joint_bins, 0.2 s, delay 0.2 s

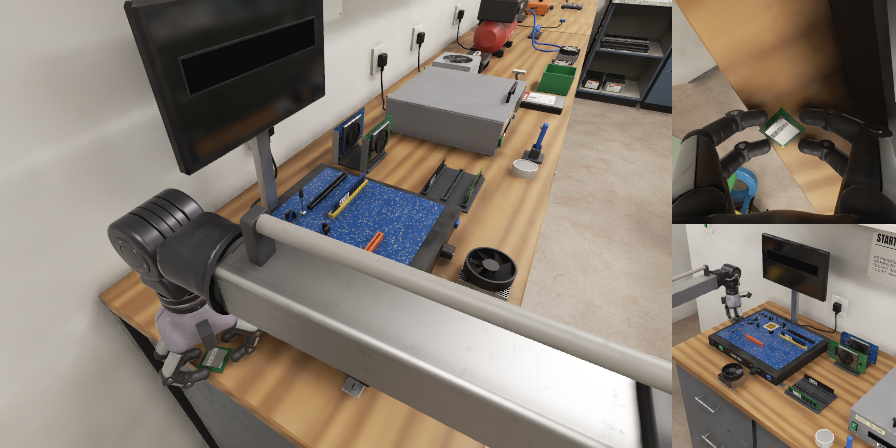R joints -3 237 265 0 -90 118, 1030 55 -3, 1 0 -100, -42 -91 0, 30, tips 18 -23 130, 18 23 130, -18 23 130, -18 -23 130. Torso joints 762. Camera 745 184 476, 40 -65 -65, -85 -52 -1

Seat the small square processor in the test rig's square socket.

128 128 128 128 128 128 37 128 129 127 128 125 127 128 125 127 128 131 127 128
